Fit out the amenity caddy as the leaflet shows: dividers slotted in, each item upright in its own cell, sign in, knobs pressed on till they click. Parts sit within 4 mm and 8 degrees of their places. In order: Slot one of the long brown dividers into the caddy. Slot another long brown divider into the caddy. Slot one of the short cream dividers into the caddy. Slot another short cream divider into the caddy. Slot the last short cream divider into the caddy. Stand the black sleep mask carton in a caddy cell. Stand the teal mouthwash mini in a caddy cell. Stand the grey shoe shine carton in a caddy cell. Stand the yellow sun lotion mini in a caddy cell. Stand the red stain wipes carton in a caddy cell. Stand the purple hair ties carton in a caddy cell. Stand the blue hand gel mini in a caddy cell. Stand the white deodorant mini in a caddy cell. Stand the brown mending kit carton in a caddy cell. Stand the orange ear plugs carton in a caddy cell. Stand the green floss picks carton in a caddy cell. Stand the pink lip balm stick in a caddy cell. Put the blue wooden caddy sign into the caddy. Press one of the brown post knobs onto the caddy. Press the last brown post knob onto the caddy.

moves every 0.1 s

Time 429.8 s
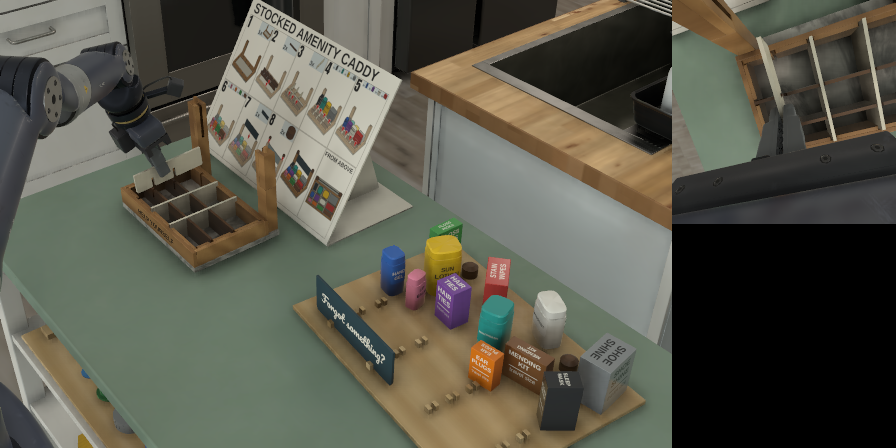C536 R425724597525595520563500422003e403638506

R501498498
hold
hold
R500499498
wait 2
R500501498
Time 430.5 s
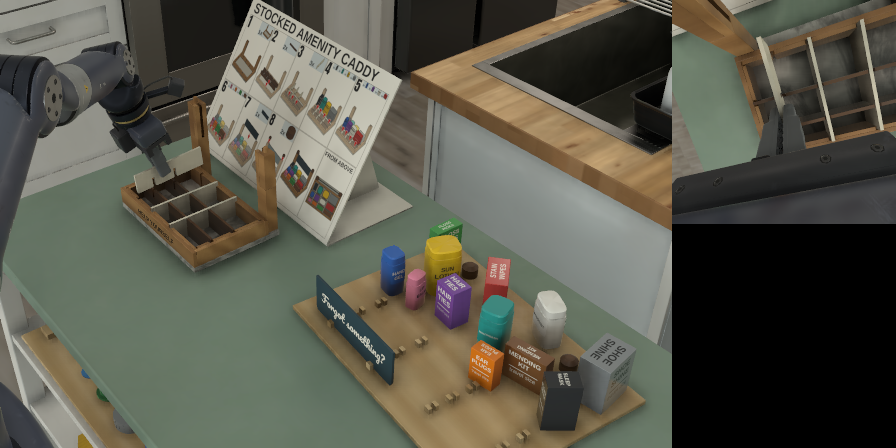C536 R426723596525595520563500422003e403638505

R500504497
R500505497
R500504498
R499504498
R499503498
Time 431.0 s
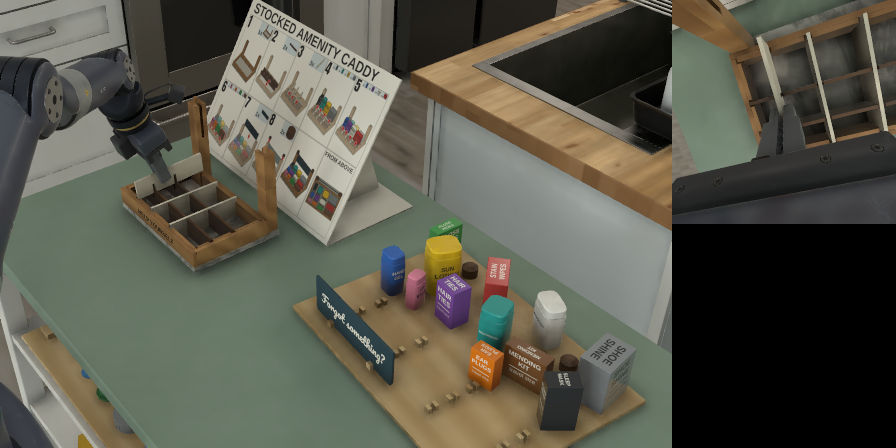C536 R426727596525595520562500422003e403638506

R498502497
R499501498500500501500
R499501498499500501500
R499502498499500501500
R499502498499500502500
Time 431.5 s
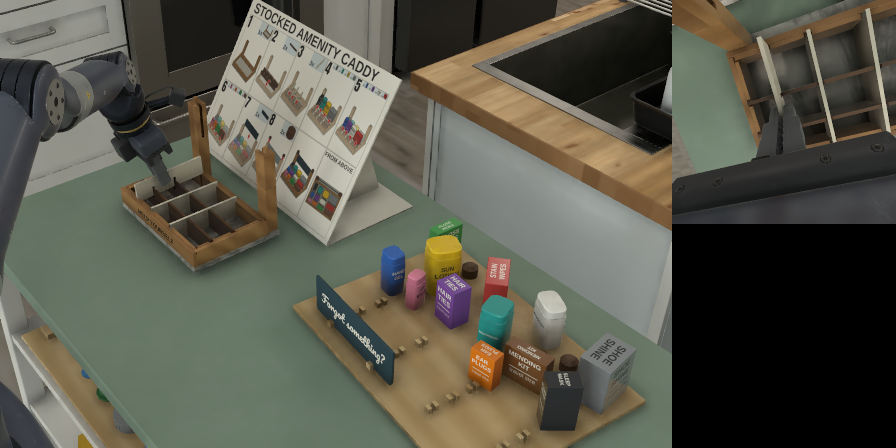C536 R425728596523595519562500422003e403639506

R500502498498500503500
R500502499497499503500
R500504499
R500504499499500501500
R500503498
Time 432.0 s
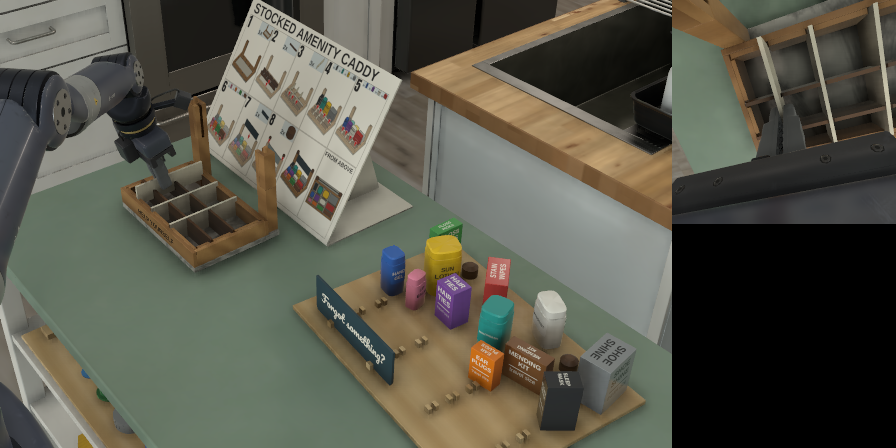C536 R426730596520597516563500422003e405643507

R500504498
R500504498
R500504499
R500504498
R500504498
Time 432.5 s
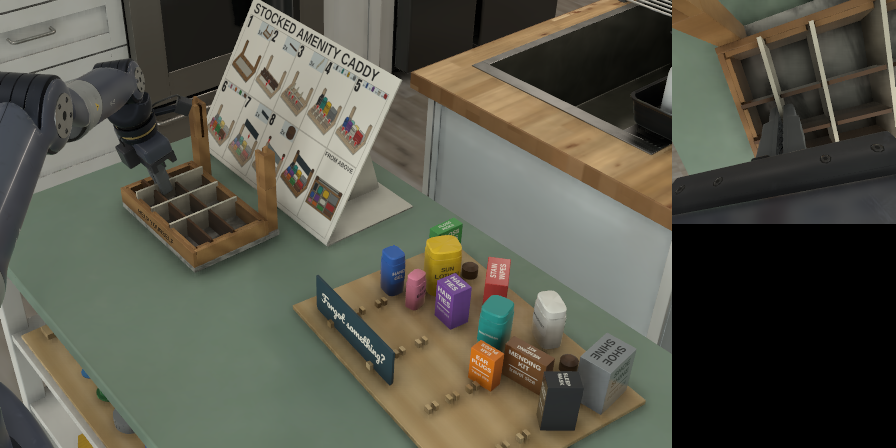C536 R426732596520597516563500422003e405645508

R500504498
R500504498
hold
hold
hold
R500500498500500500540
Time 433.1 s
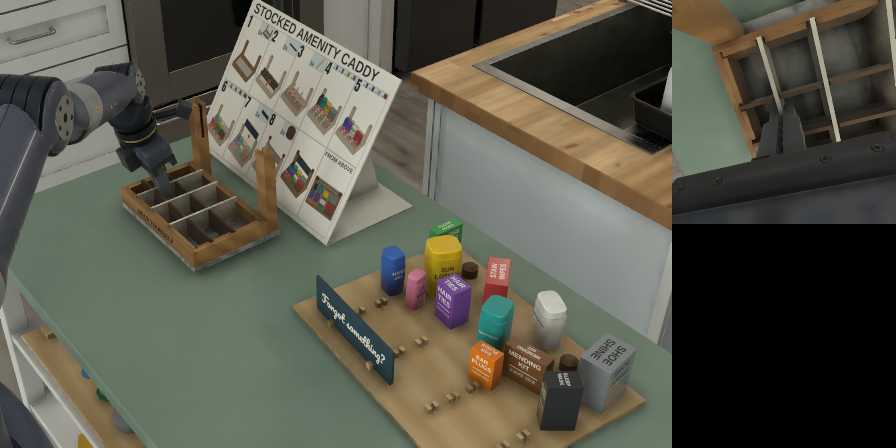C536 R426734596519597516563500422003e405645508

hold
R500499499
hold
hold
hold
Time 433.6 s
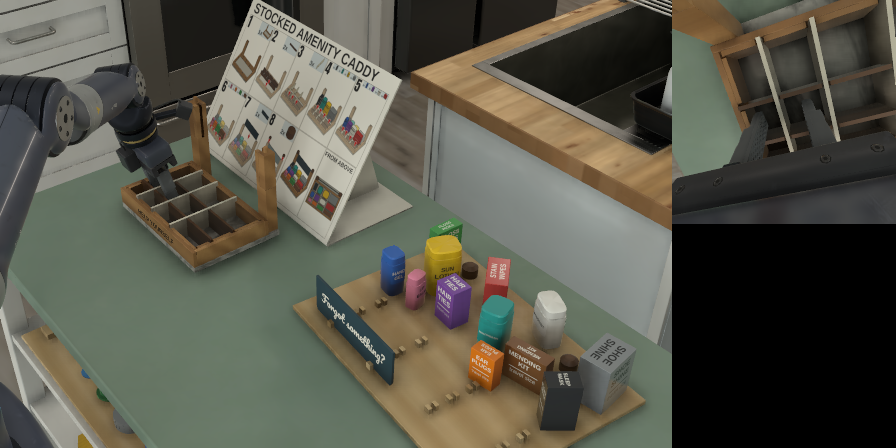C536 R426734596519597516563500422043e405646508

hold
hold
hold
hold
R500493498
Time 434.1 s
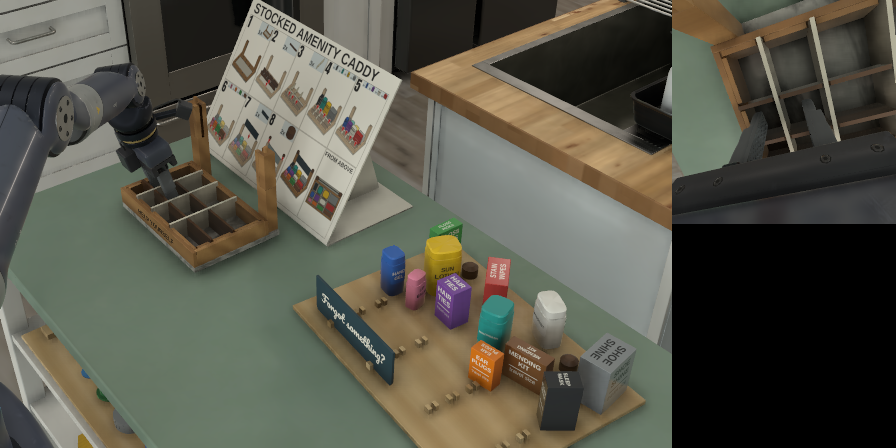C536 R426734596519597516563500422043e405646508

R500482498
R505476495
R513476489501502499500
R524480480501503499500
R534481473501504498500
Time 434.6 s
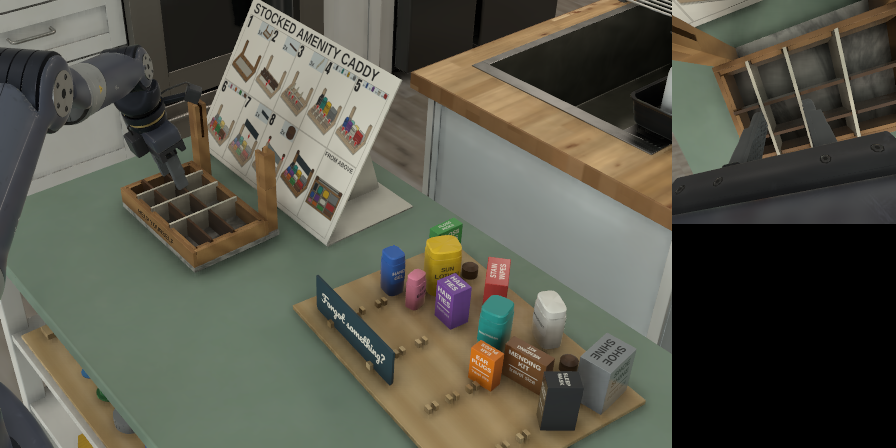C536 R433723590521596517560501420043e407635504

R542483467502506498500
R546486463502506498500
R548488461501506497500
R550489459501507497500
R549490459502507497500
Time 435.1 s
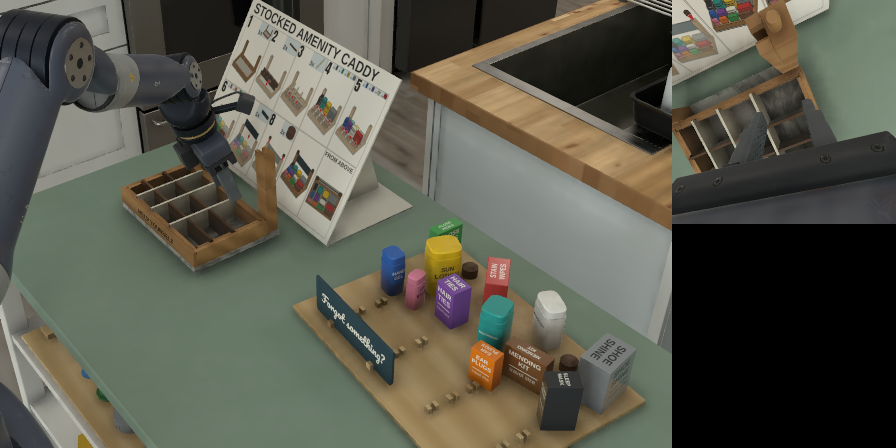C536 R459716570528595517550501414043e418618492

R550491458502506497500
R550493458501506497500
R548494460501506497500
R549494459501507496500
R548494458501507496500
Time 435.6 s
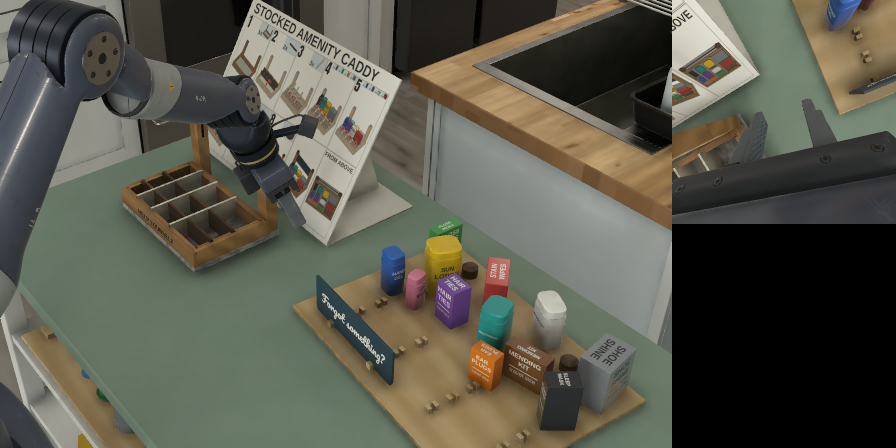C536 R486713548535592516540501408043e429610481

R549495457501507497500
R549495458501506497500
R549496457501506497500
R548496457501507496500
R549497457501507496500
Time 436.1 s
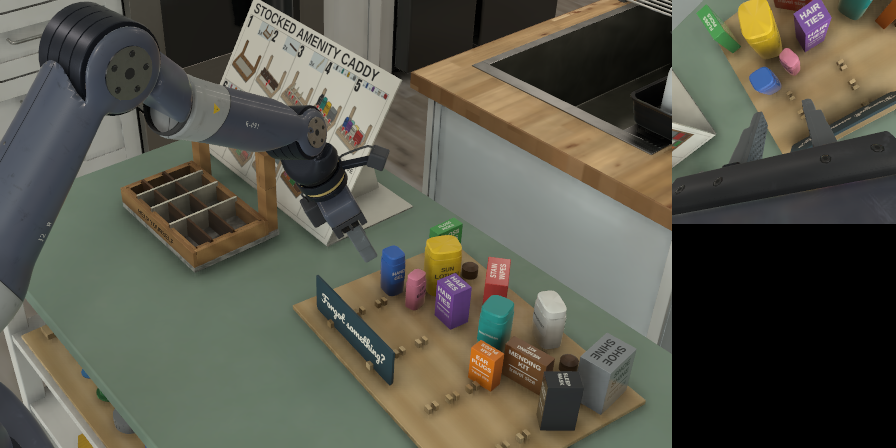C536 R511711528542590513529501404043e440608470

R548497458500506497500
R548497457500506497500
R547498456501506496500
R548498455501507496500
R548498456500507496500
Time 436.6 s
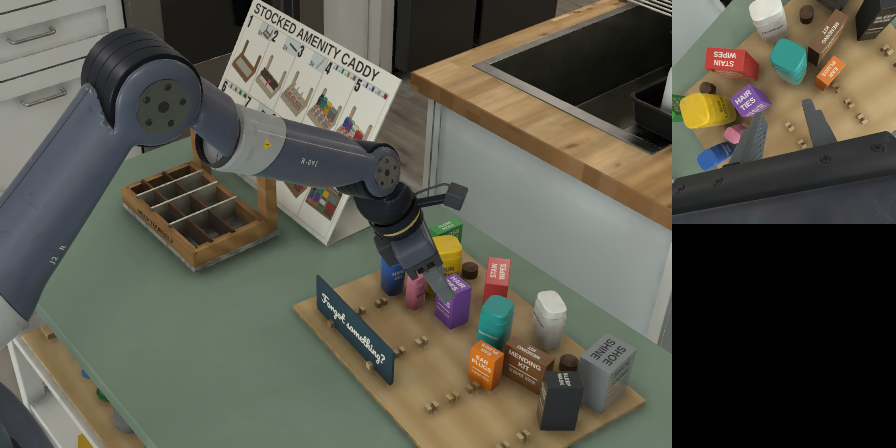C536 R540711502549587509516501401043e452610460

R546498457500506496500
R547499455500506496500
R545500457501506497500
R543501458501506497500
R538502462500505497500
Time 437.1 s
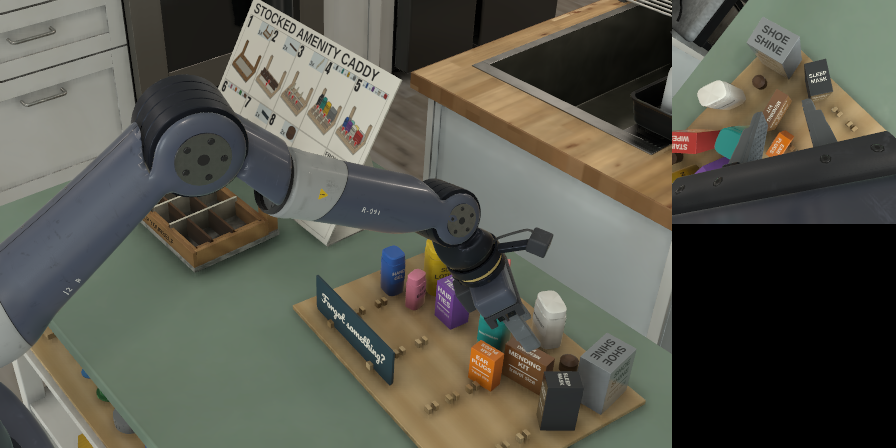C536 R563711481554584504506501400043e464618450

R531503469500504497500
R525505475500504497500
R519506480500503498500
R512505487
hold
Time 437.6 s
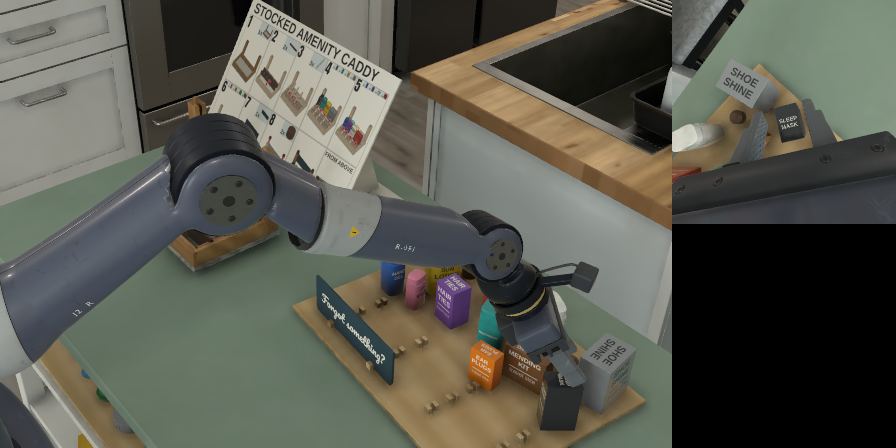C536 R576714469556583501501501400043e471626445

R500499499500501499500
hold
hold
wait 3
R498499500
hold
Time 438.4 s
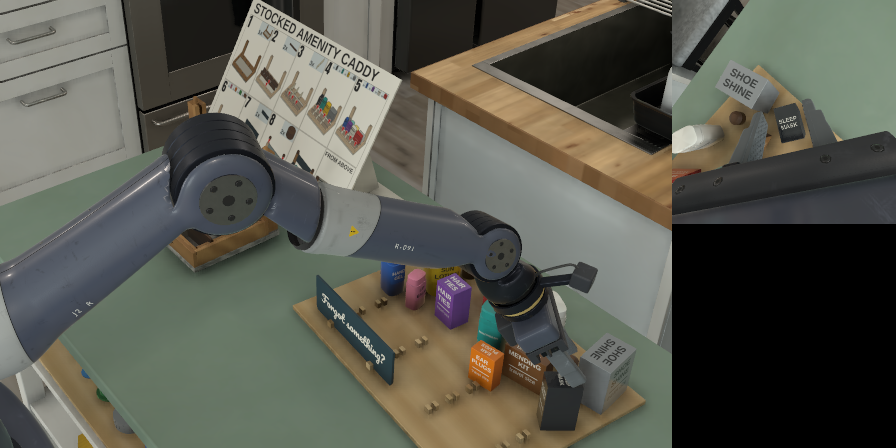C536 R576714469557582500500500400043e471626445

hold
R499499500
hold
R499500500
R498506500
R497512500
R497516500
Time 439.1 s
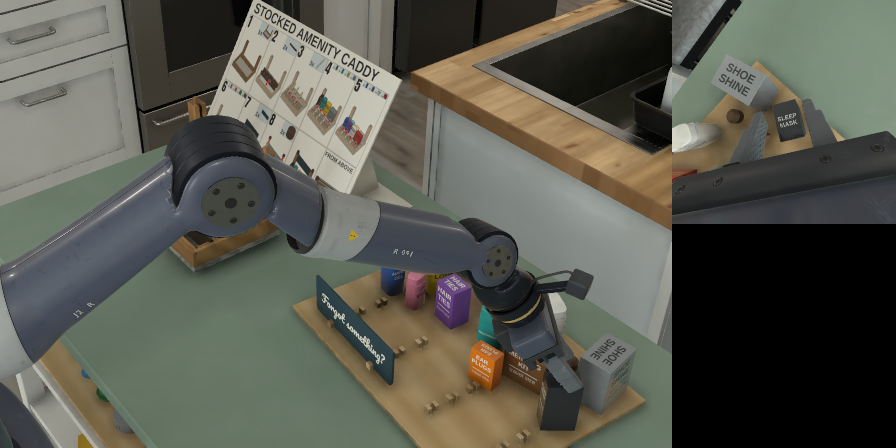C536 R575717469557582500500501400043e471627445

R498517499
R499514499
R499510499
R499505500
hold
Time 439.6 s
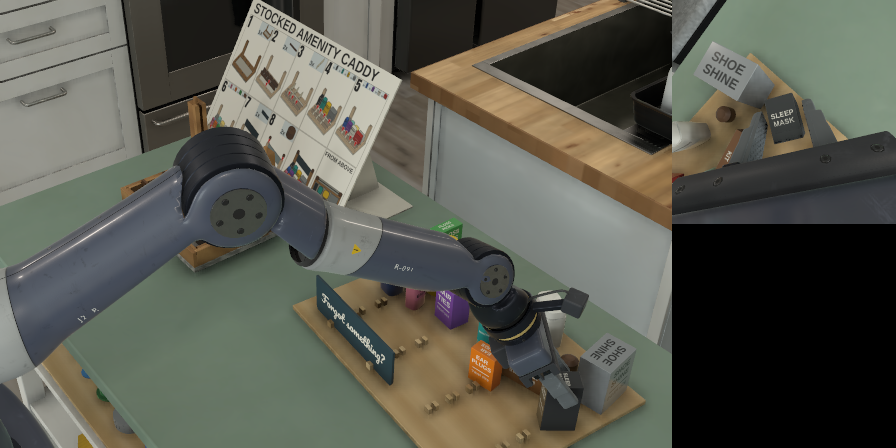C536 R575724469557582500500500400043e473631446

hold
hold
R499499499500500500497
hold
R499499500500500500497
hold
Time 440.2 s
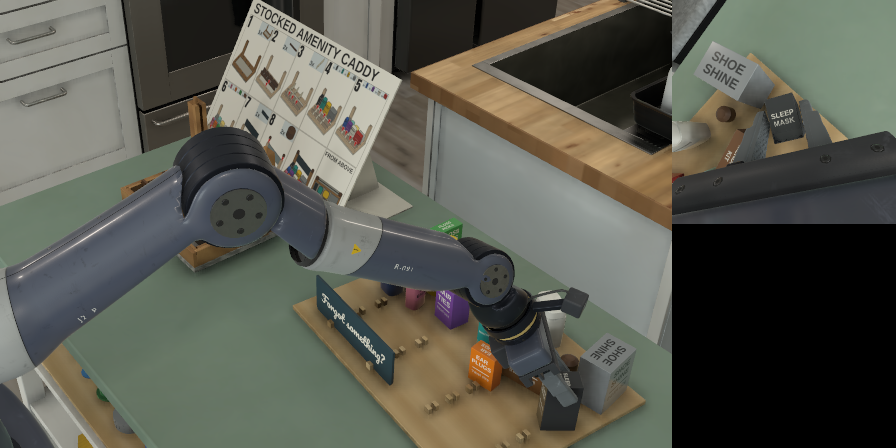C536 R575724469557582500500500400037e473631446

R499499500500500500497
hold
R499499499500500500497
hold
R500499499500500500497
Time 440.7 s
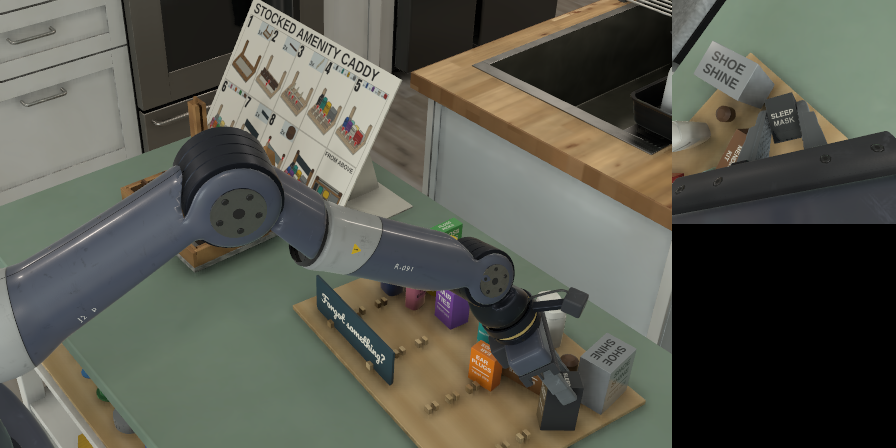C536 R575724469557582500500500400030e473631446

hold
R499499500500500500497
hold
R499493500
R498482501
R495470504
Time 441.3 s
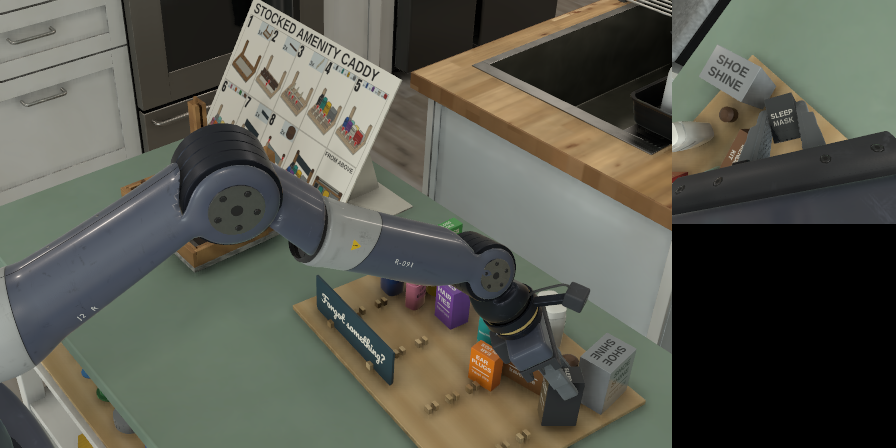C536 R575722469557582500500500400029e472629446

R490461509500499500500
R483457516500497500500
R476455524500496500500
R470459530500496500500
R466463535500496500500
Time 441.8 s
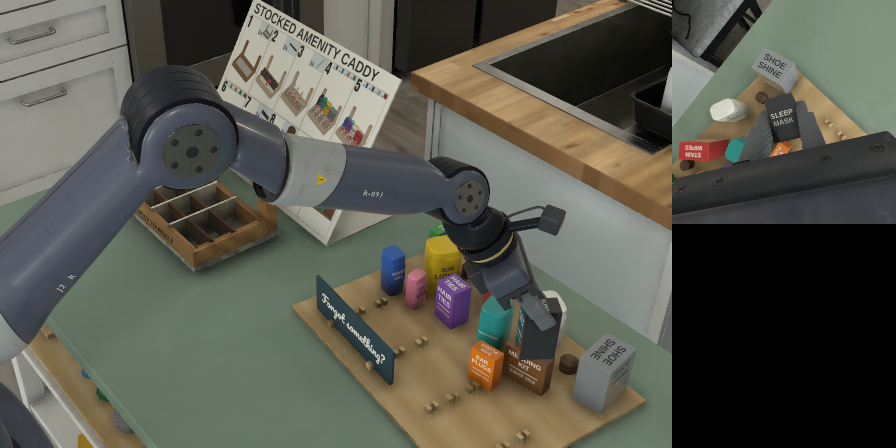C536 R566701478557582503504500400029e461613448

R463467538500495500500
R461470539500494500500
R459474541500494500500
R458478541500494500500
R458481542500494500500
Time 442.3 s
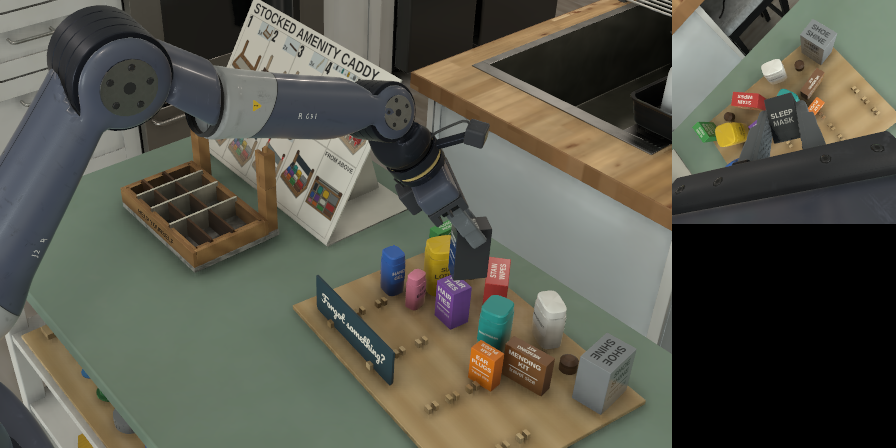C536 R543683502557582509516500401029e445601454

R457483542500494501500
R457485542500494501500
R457487542501494500500
R456489543501494500500
R456491543500494500500
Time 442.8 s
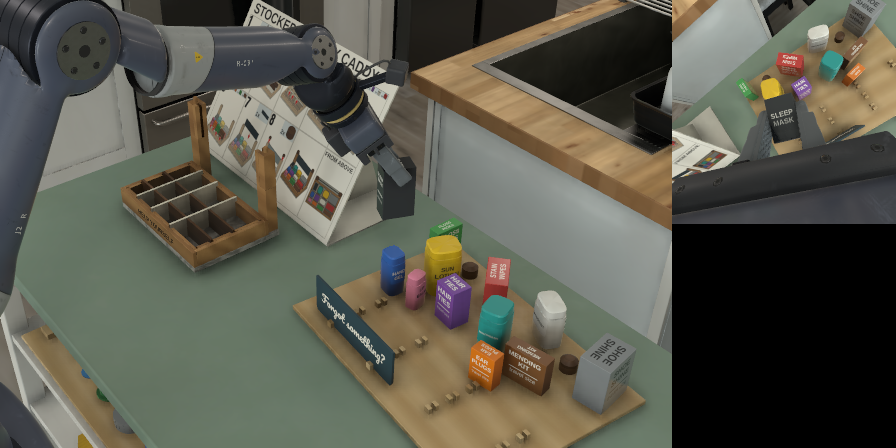C536 R520676525555582515526500404029e433596460

R455493543500494500500
R456495543500494500500
R456496542500494500500
R455498543501494501500
R455500543501494501500
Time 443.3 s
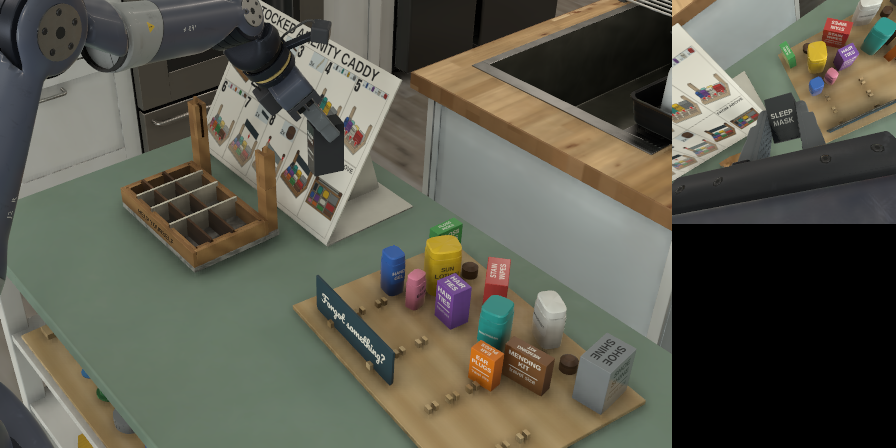C536 R495674550553582521537500407029e423597468

R455502543500493500500
R455503542500493500500
R454506542500494500500
R456508541501494500500
R455511542501494500500
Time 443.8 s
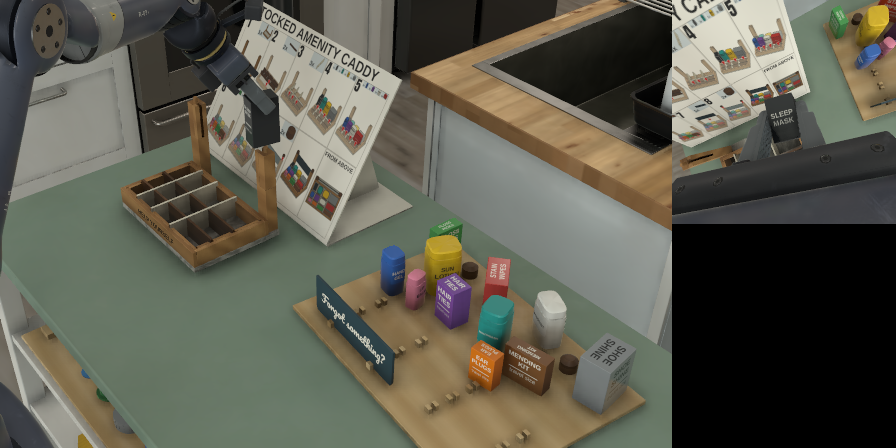C536 R470677573550582527548500412029e415603480

R456514541500494500500
R456517540500494500500
R458520539501494500500
R459523537501494500500
R462528534500495500500
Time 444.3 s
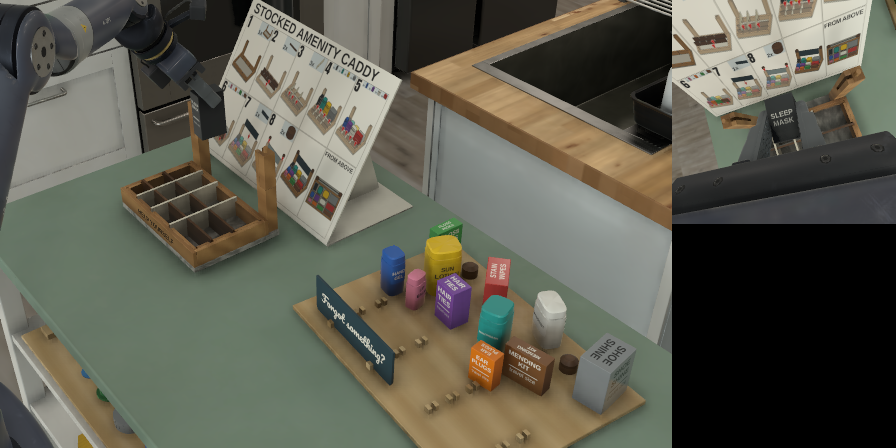C536 R447687596547582532557500418029e406618495

R465532531500495500500
R473533524501496500500
R480532517501497501500
R488528510
R494524504
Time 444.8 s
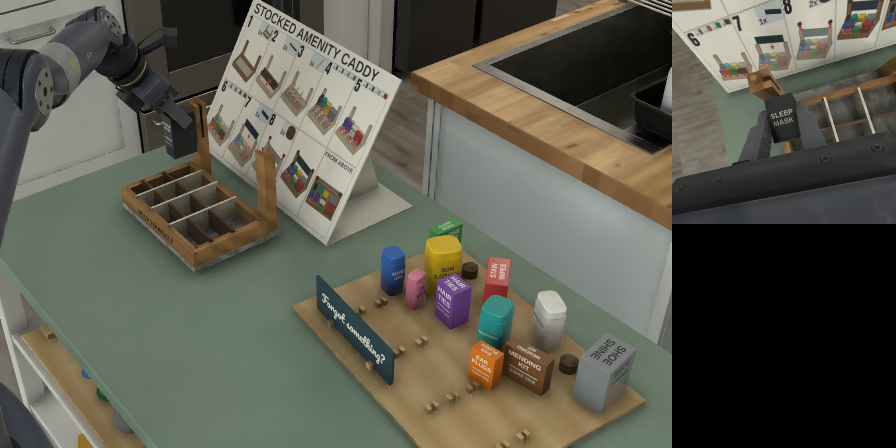C536 R433705608545582535562500421029e401636505

R497516501
R499506499
hold
hold
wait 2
R501498498
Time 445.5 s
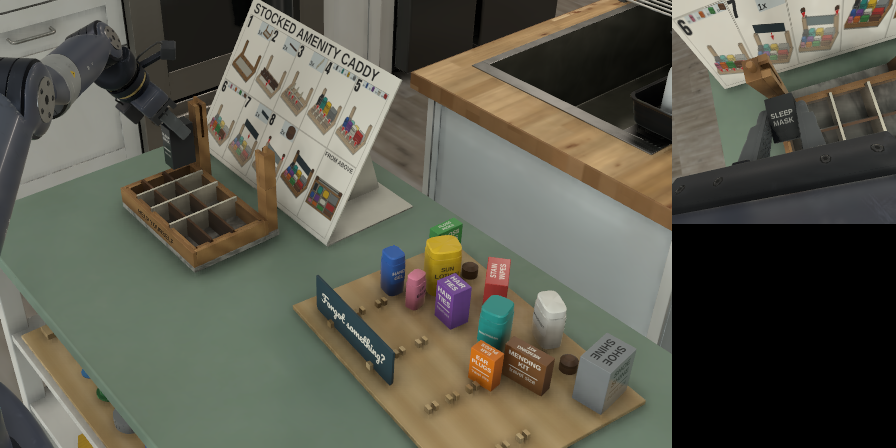C536 R432710609544582535562500421029e401639506

hold
R501499498
hold
hold
R500508498
R500517497500499500500
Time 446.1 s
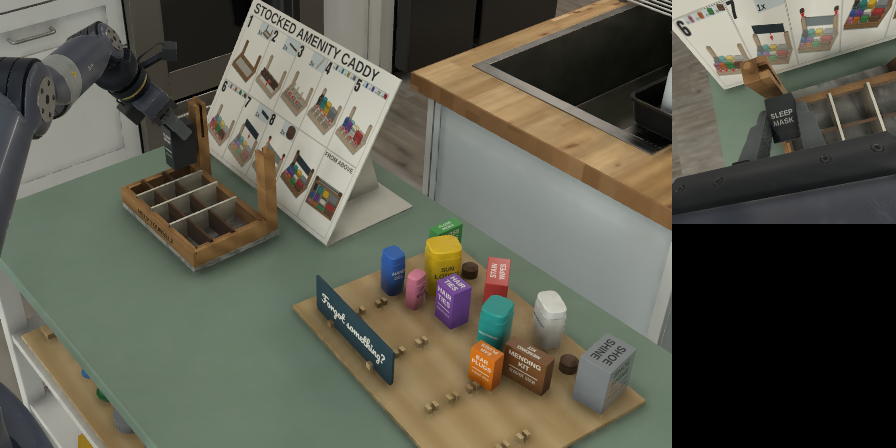C536 R433711608544582535562500421029e401639506

R500522497
R500521498
R500519499
R500512499
R500506499
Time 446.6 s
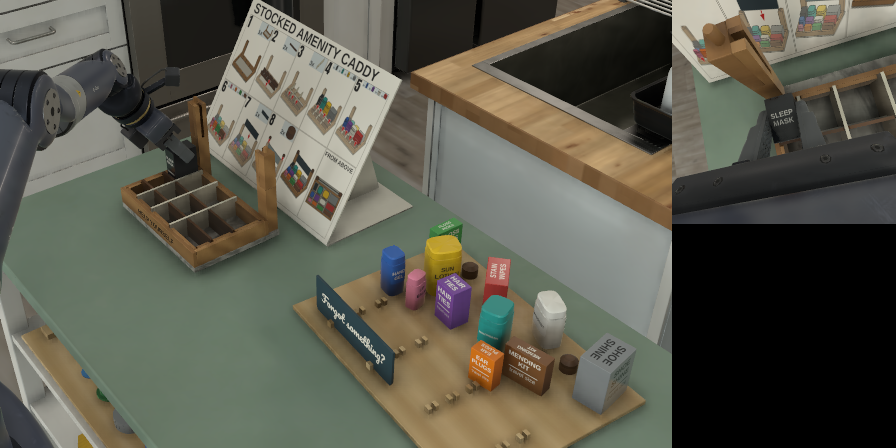C536 R433722608544582536563500422029e401644508

hold
hold
R499498498
hold
R500499499500500500528
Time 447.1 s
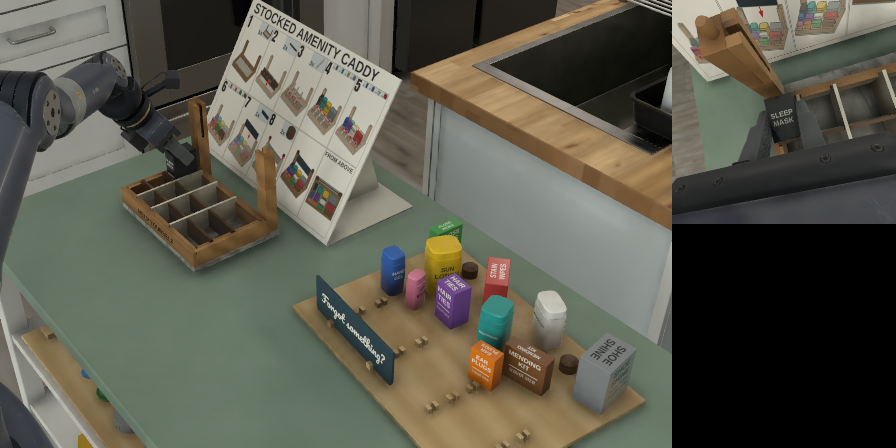C536 R433723608544582536563500422029e401644508

R500499499
hold
hold
hold
hold
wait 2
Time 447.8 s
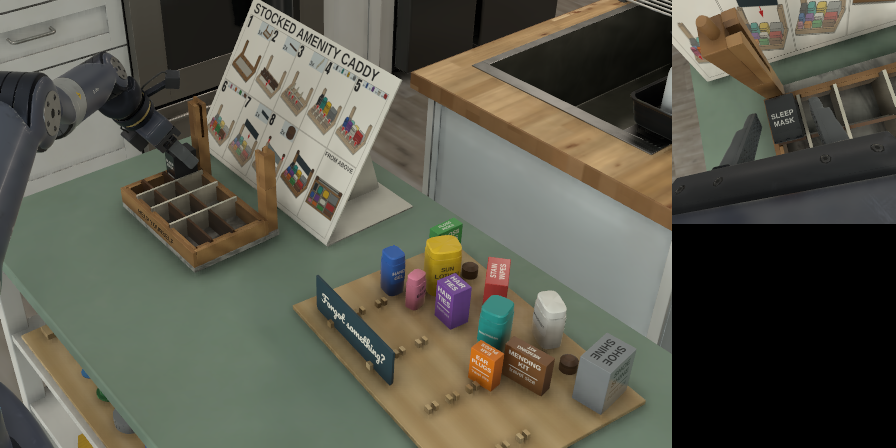C536 R433723608544582535563500422057e401644508

R500497498
R501487498
R502474498
R506460495500501500500
R510451492500503499500
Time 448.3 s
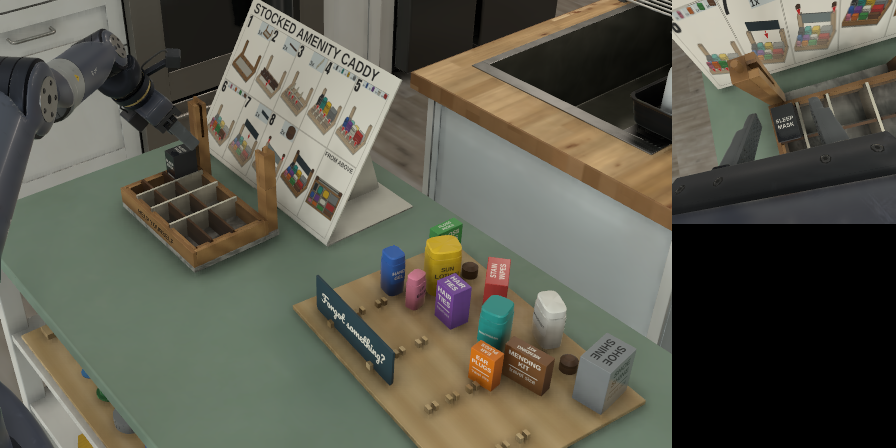C536 R435710607545582535562500421057e402638506

R517448488501505499500
R522452485501506500500
R528461482500506500500
R530473479500507499500
R536485475500509498500
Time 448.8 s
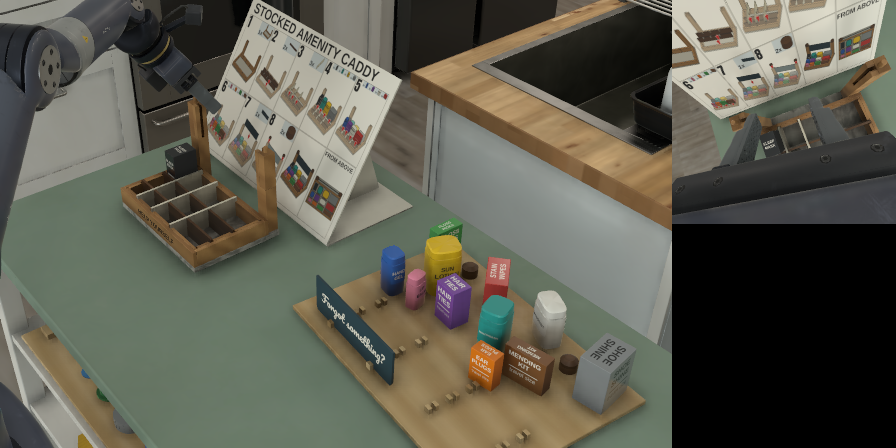C536 R449690598550581530552500414057e406625499

R541492471501511498500
R547498467501512498500
R551499463501513498500
R553500460501514498500
R553500459500514498500
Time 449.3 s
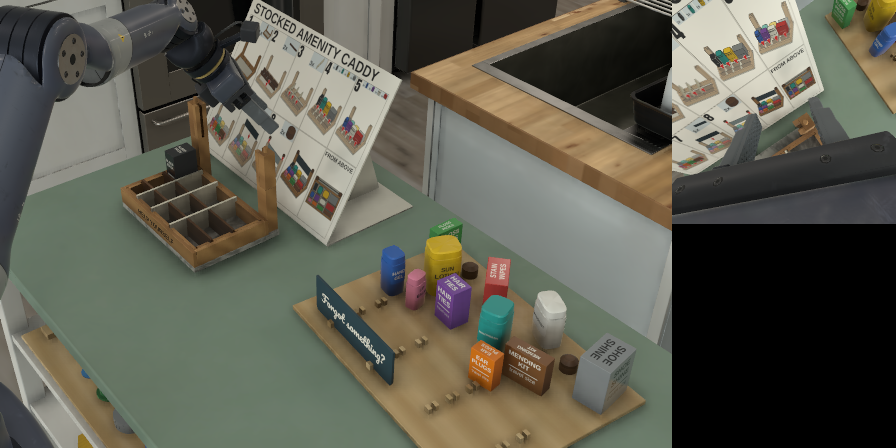C536 R476689580558579518530500405057e416617492

R552501458500514498500
R551502458500515498500
R551502457500515498500
R549503457500514498500
R548503456500514498500
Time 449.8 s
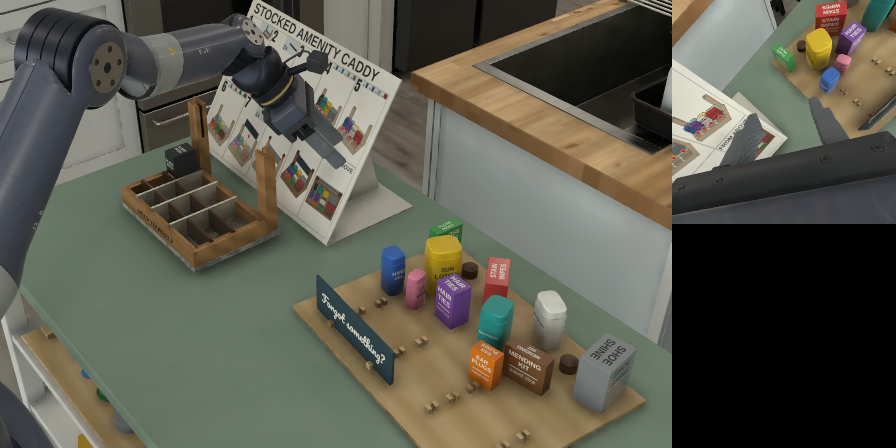C536 R501691559563577503506500400057e428616486

R548503455500514498500
R547504455500514497500
R546505454500515497500
R546507454499515498500
R545508453499515498500
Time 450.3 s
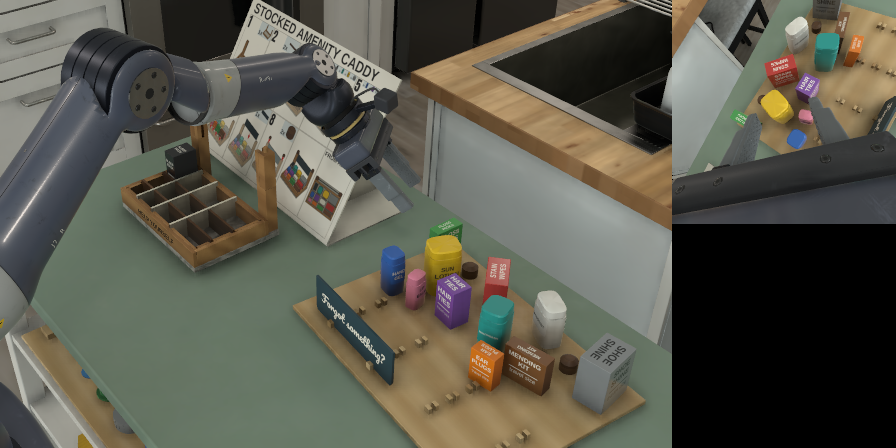C536 R530695533565575483475499403057e441620481

R544510453499515498500
R543511453499515498500
R541514455499514497500
R536516458499513497500
R529517464499511498500
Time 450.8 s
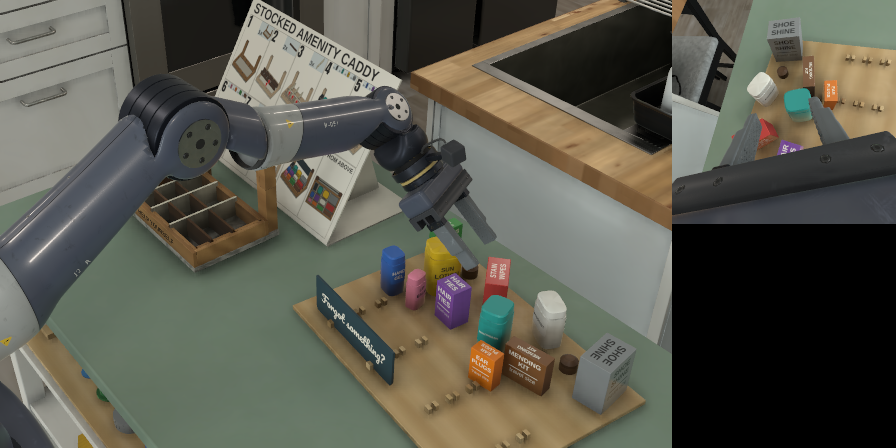C536 R552703509560572465450499413057e456631476

R523518471500509499500
R515518481500506499500
R509518489500504499500
R504511495
hold
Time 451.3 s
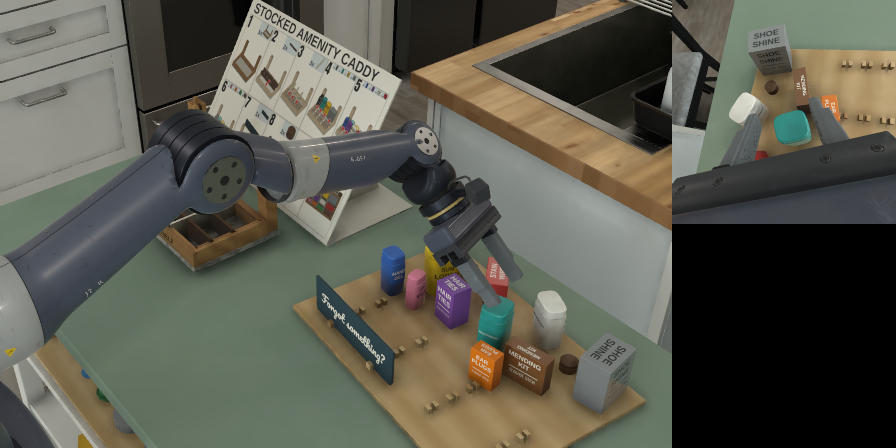C536 R559711501558571460443500418057e462641475

R499498499
hold
R499500499
R498506500500499500500
R497512500500498500500
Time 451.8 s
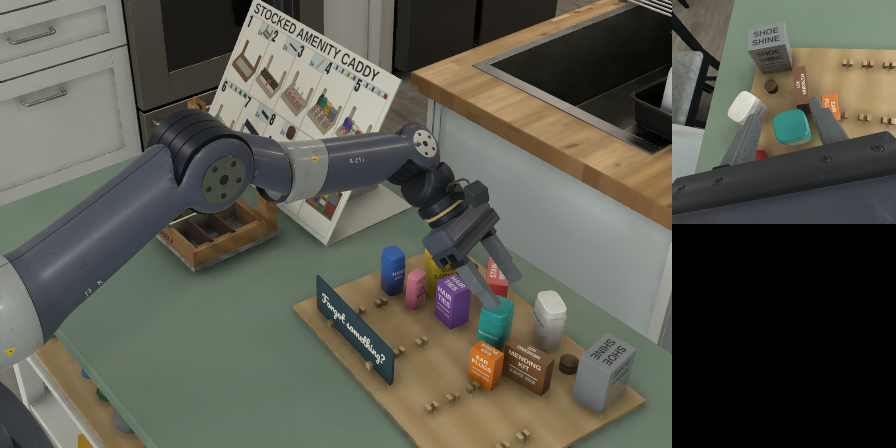C536 R558713501558571460444500417057e462641475

R498516500
R499517500
R499514499
R499510499
R500505499
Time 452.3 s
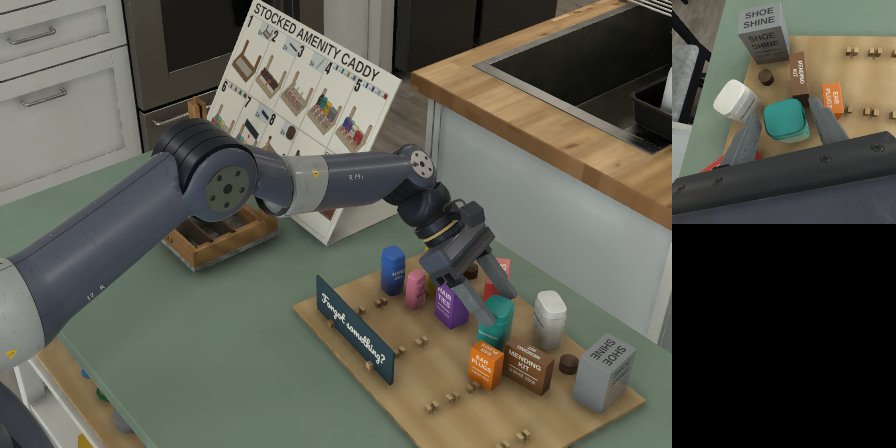C536 R558720502559571461445500417057e463645475

hold
hold
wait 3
R499499500
R498500500
hold
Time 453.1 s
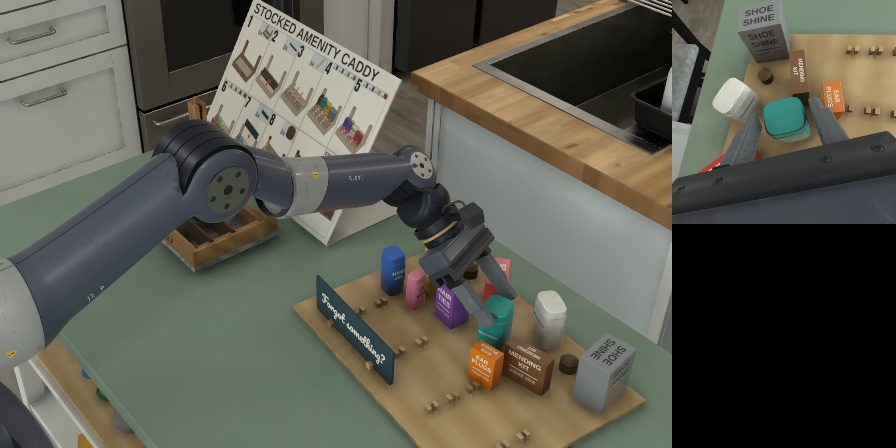C536 R558721502559571461445500417057e463645476

hold
hold
R500499499500500500497
hold
R500499499500500500497
hold
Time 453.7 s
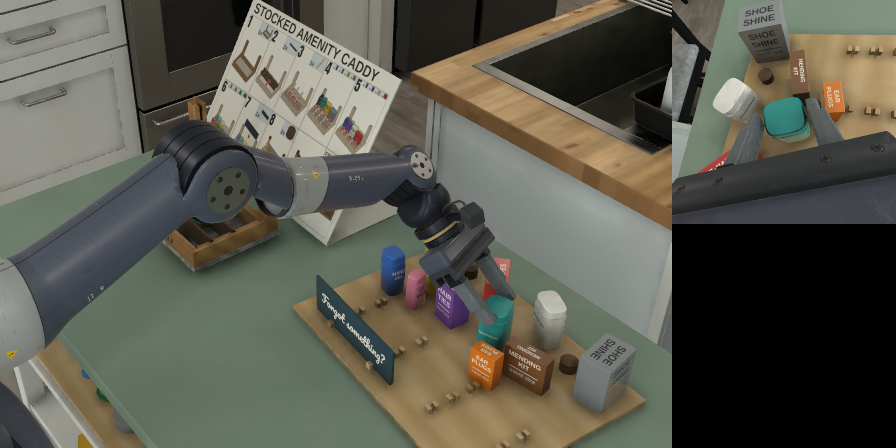C536 R558721502559571461445500417051e463645476

R499499499500500500497
hold
R499499499500500500497
hold
R500499499500500500497
hold
R499493499
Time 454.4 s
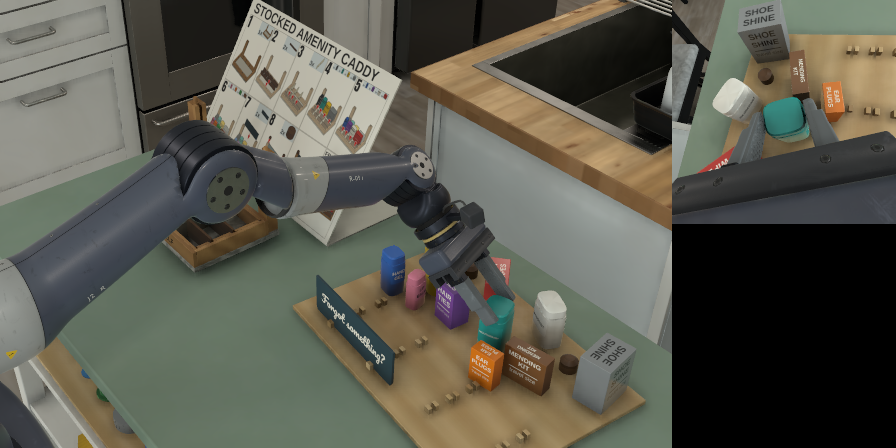C536 R558721502559571461445500417045e463645476

R498481500501501500500
R495469504504503499500
R491462509508506499500
R486460516514510499500
R481461523519515498500
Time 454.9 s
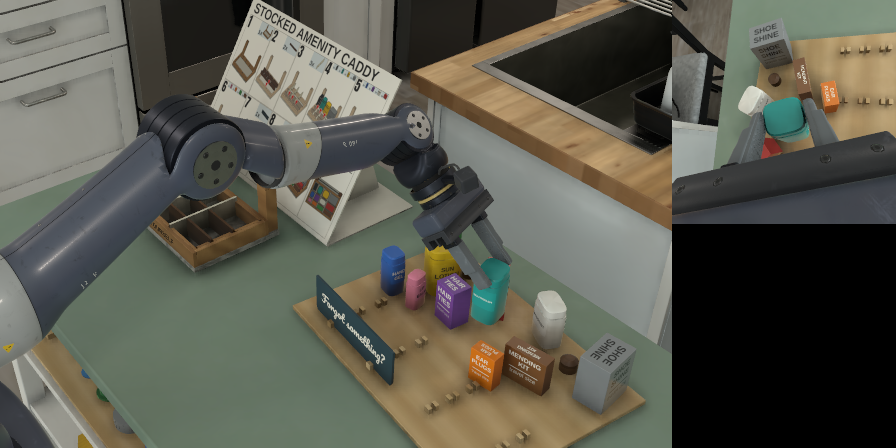C536 R555707505557574463439507421045e459635475

R475465529523520499500
R470470534526524500500
R466476537528527501500
R463480540528529502500
R462485540526530504500
